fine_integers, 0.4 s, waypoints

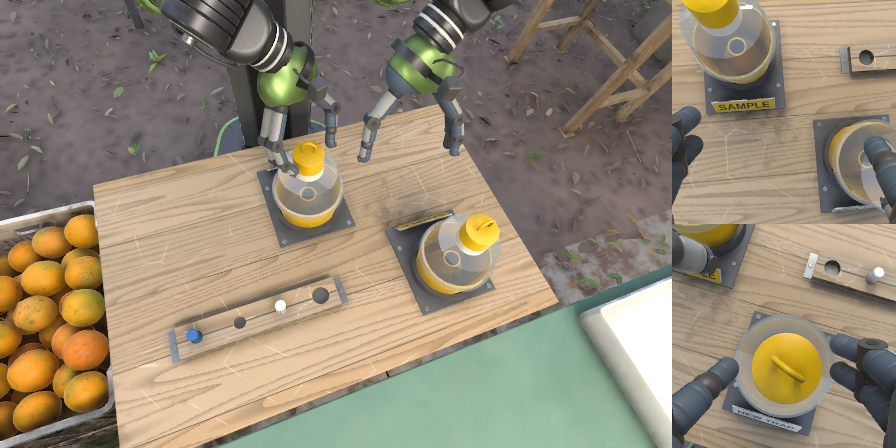R 463 165 174, 37 28 -89, 70 -71 6, 67, tips 0 -43 145, 12 41 147, -12 42 147. L 462 314 204, 40 9 -91, 24 -97 0, 120, tips 0 69 146, 12 -68 147, -12 -68 147. Camera 806 189 635, -44 4 -90, -5 100 7
46295,16469,17386,-27086,-11329,-6985,6696,0,-4252,14518,1151,4137,14651,-1152,4170,14687,46205,31363,20386,-30060,-3591,-6421,12024,0,6937,14557,1152,-6786,14675,-1151,-6809,14657

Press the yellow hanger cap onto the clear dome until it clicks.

45099,13375,22219,-27321,-10898,-6782,6842,0,-4334,14515,1151,4236,14647,-1152,4253,14686,46193,31382,20365,-30061,-3595,-6422,12061,0,6992,14574,1151,-6784,14703,-1151,-6835,14691
